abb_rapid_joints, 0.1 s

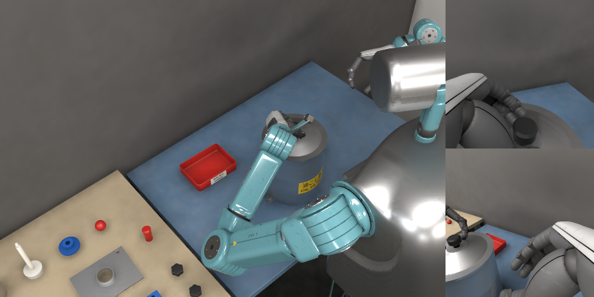R joints 26 44 5 120 90 -84 31, 422 -216 288, -23 67 -71, 94 33 0, 27, tips 15 26 124, 21 68 125, 4 68 125. L joints 44 30 -44 133 32 -76 85, 439 6 249, 1 -70 -71, -100 -1 0, 42, tips 15 -18 124, 21 -75 125, 4 -75 125. Torso joints 296. Base. Camera -305 686 1283, 58 -34 -74, -57 -82 -6
T_ROB_R: MoveAbsJ [26.2,44.5,5.3,120.2,89.7,-84.2,30.7], vmax, fine, tool0;
T_ROB_R: g_MoveTo 27.3;
T_ROB_R: Set_thumb [15.1,25.6,124.0];
T_ROB_R: Set_index [21.1,67.9,125.2];
T_ROB_R: Set_middle [4.2,68.0,124.8];
T_ROB_L: MoveAbsJ [43.7,29.6,-44.4,133.0,32.3,-76.0,84.9], vmax, fine, tool0;
T_ROB_L: g_MoveTo 41.9;
T_ROB_L: Set_thumb [14.7,-18.2,124.3];
T_ROB_L: Set_index [20.8,-75.3,125.3];
T_ROB_L: Set_middle [4.2,-75.1,125.0];
Set_torso [295.6];
Set_base [0.0,0.0,0.0];

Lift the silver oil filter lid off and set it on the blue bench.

T_ROB_R: g_MoveTo 28.0;
T_ROB_R: Set_thumb [15.2,24.8,124.0];
T_ROB_R: Set_index [21.0,68.6,125.1];
T_ROB_R: Set_middle [4.2,68.2,124.9];
T_ROB_L: MoveAbsJ [43.7,29.6,-44.4,133.1,32.4,-76.1,84.9], vmax, fine, tool0;
T_ROB_L: g_MoveTo 40.9;
T_ROB_L: Set_thumb [14.8,-20.7,124.3];
T_ROB_L: Set_index [20.8,-72.9,125.3];
T_ROB_L: Set_middle [4.2,-73.2,125.0];
